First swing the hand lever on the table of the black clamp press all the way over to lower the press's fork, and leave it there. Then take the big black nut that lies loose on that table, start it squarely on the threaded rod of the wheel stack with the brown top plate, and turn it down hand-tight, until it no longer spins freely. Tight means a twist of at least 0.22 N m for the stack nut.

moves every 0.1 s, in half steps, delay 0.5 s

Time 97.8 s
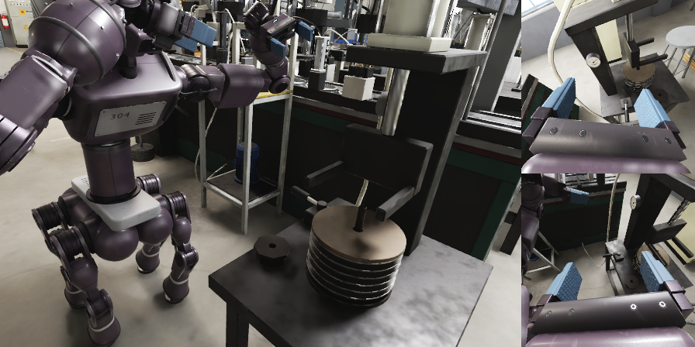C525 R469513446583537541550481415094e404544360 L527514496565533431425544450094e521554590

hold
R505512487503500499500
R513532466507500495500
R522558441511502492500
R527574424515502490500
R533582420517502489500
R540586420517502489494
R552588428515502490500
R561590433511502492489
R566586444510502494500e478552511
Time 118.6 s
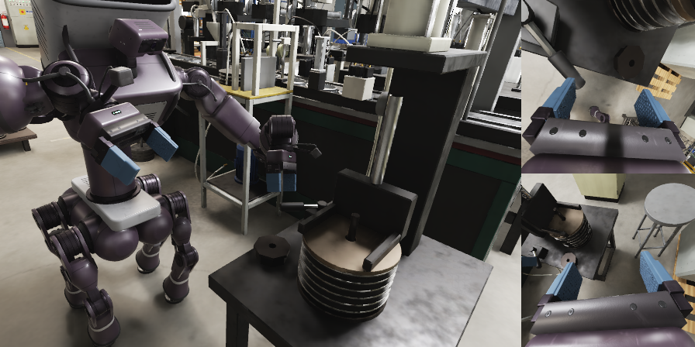C525 R459556370577557472466500406093e342537355 L521610450504589454444463426094e515616546

L484510437518562487500e523450419
L484512437520562488500e519446417
L485512438521562486500e514446414
L485510438519562485500e503452413
L483518439518562487500e498450415
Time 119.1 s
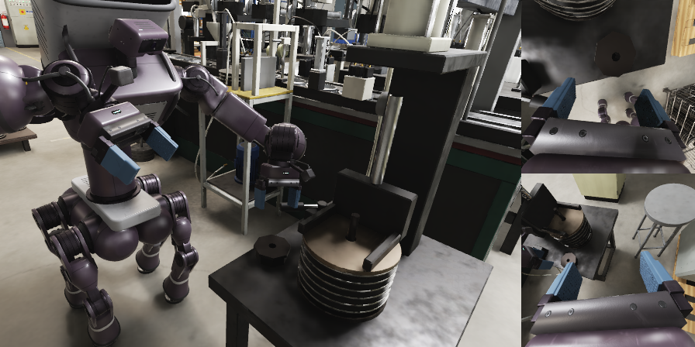C525 R459556370577557471466499406093e342537355 L516613433494596472408484464094e525606528

L488526442518558487500e493456424
L495534463512538490500
L497540485505516496500
L501532498
R499498502 L500518500
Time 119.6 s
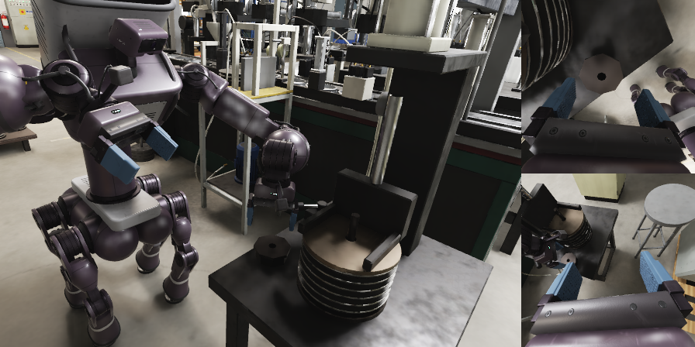C525 R459555370577557471466499406093e342537355 L512617417496600493401497517094e528592506

L500506500
L500504500
hold
hold
hold
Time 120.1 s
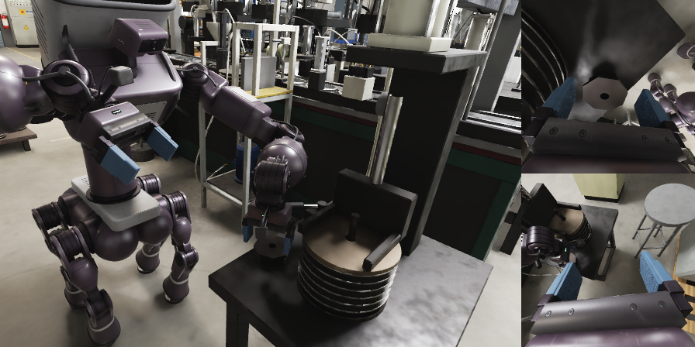C525 R459556370577557472466500406093e342537355 L510625411500600500408500539094e526589495

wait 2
L502520501
L503540504
L502552508
L503544511
R500498500 L508528520
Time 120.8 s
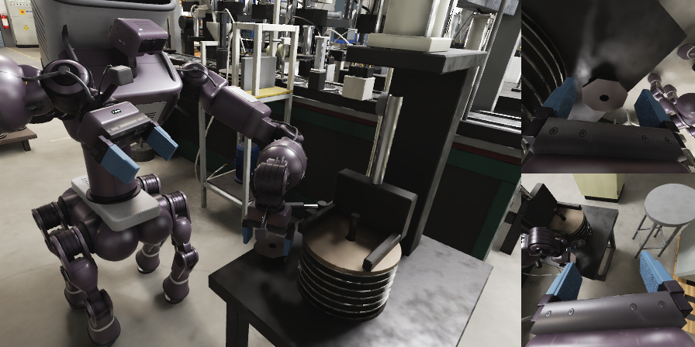C525 R459556371577557472466500406093e342536355 L510626411500600500408500539094e526589496

L513512527
L514504530
L510502524
L506500514
hold
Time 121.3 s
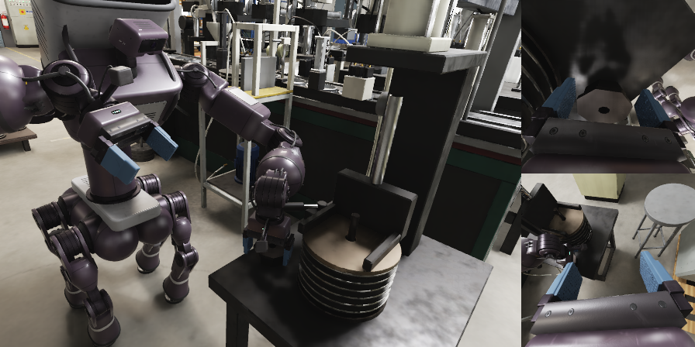C525 R459556371577557472466500406093e342537355 L511636412500600500408500538094e525593497

hold
hold
L500500500500500500460
L500500500500500500460
L500500500500500500460
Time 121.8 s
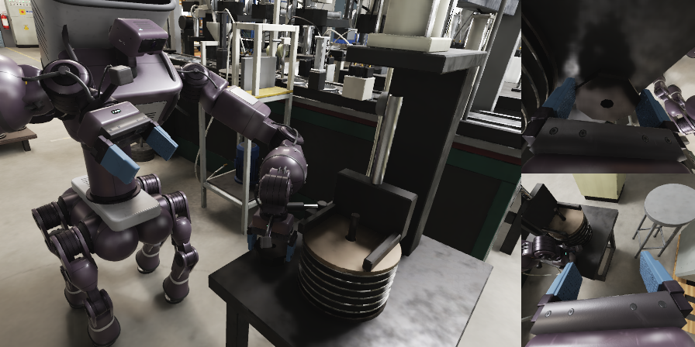C525 R459556371577557472466499406093e342536355 L514637418500600500408500538094e527593504

hold
L500500500500500500490
L500500500500500500490
L500484500500500500490
L500456500
L501418498
L501386498500496500500
L501374498500486500500e521438486
L502374496500472500500e527414487
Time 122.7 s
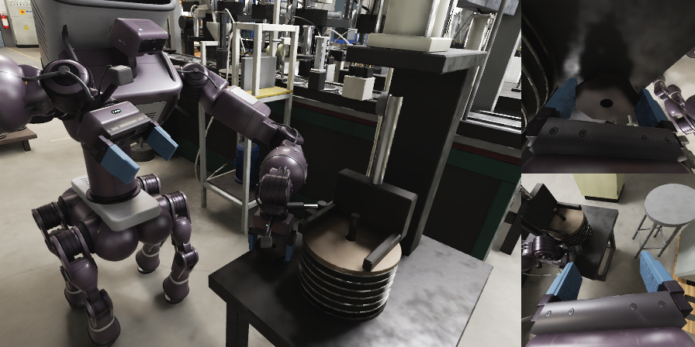C525 R459555371577557472466499406093e342536355 L514637418500600500408500538090e527593504

L505378496500458500500e531392489
L509380496500448500500e524392490
L515394492500444500500e516404491
L525410486500442500500e508420489
L540430480500442500500e504430488
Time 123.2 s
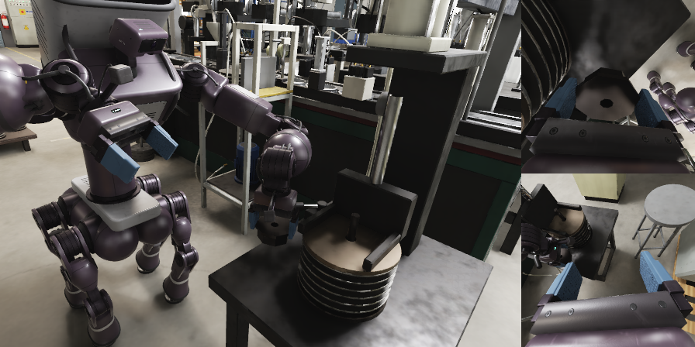C525 R459555371577557471466499406093e342536355 L514620418500600500407500537090e531584502

L552446475500444500500e499446486
L564462468499444497500e493466478
L577480462501444498500e489482469
L586492457500444500500e487488461
L591496458500444500500
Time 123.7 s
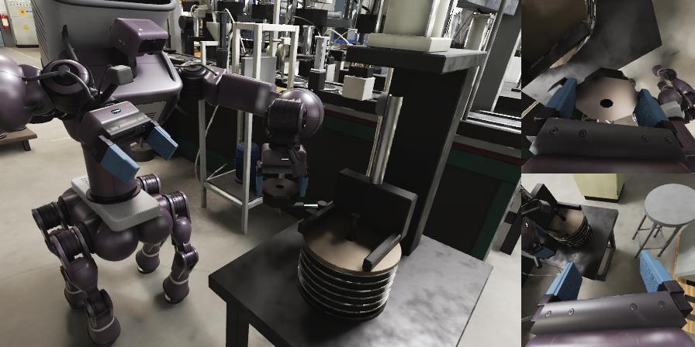C525 R459556370577557472466499406093e342537355 L517590416500600500400500491090e536560499

L580494461499450497500
L563494470499460497500
L540496480501474498500
L518498492500488500500
L504498497
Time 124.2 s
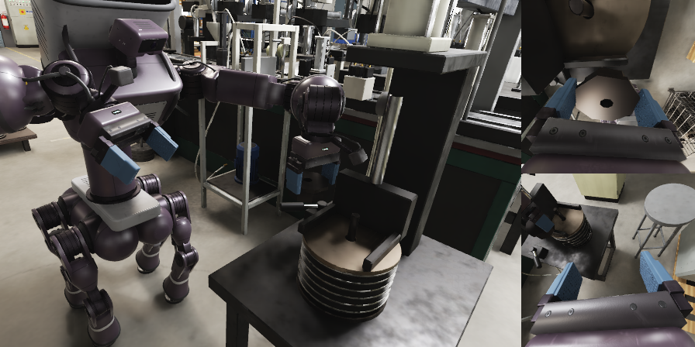C525 R459556370577557472466500406093e342537355 L534582408499600500417500444090e534552493

hold
hold
hold
hold
hold
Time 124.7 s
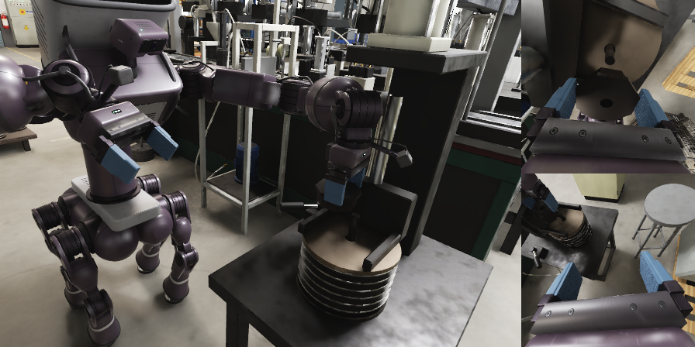C525 R459556370577557472466499406093e342537355 L548582400500600500438500421090e530550484

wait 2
L512496490
L526496482
L538498475
L540500476
L533500481
L521500486
L513504493
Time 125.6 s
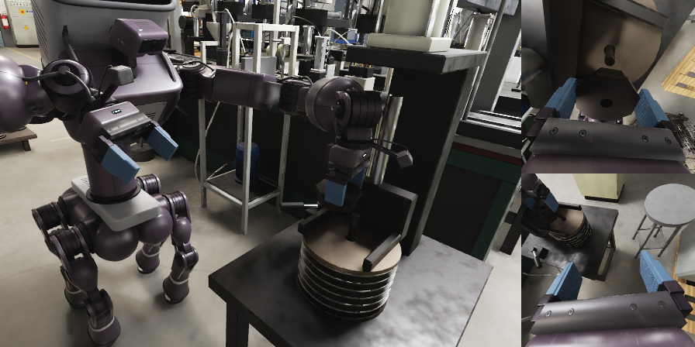C525 R459555371577557472466499406093e342537355 L549582400500600500438500422090e530550483

L506506497
L503506499
L500506500
L497506501
L497506501
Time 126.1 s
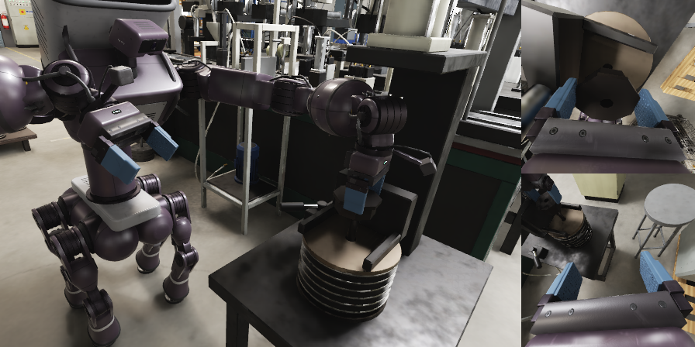C525 R459556370577557472466499406093e342537355 L557583394500600500438500422090e523548474

L499504502502500501500
hold
hold
L498494499
hold
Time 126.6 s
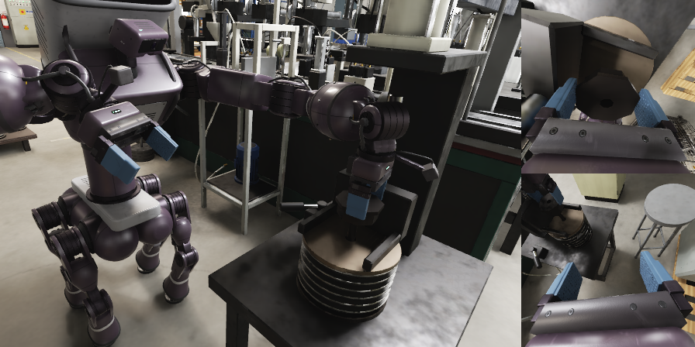C525 R459555370577557472466499406093e342537355 L558586394500600500438500422090e523549472

hold
L499514502
L499532502
L499548502
L500544500
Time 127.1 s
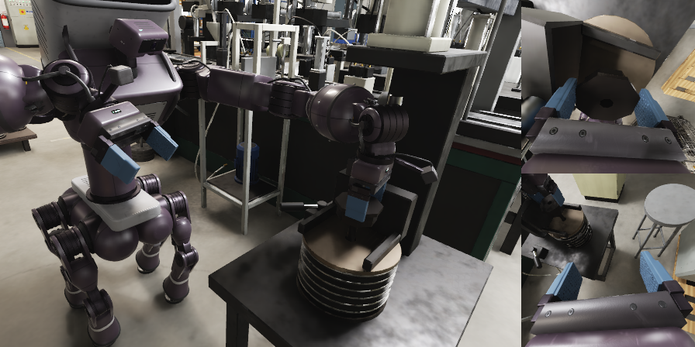C525 R459555370577557472466499406093e342537355 L558587394500600500438500422090e522549472

L499534502
L500522500
L498516499
L498514499
L499506502
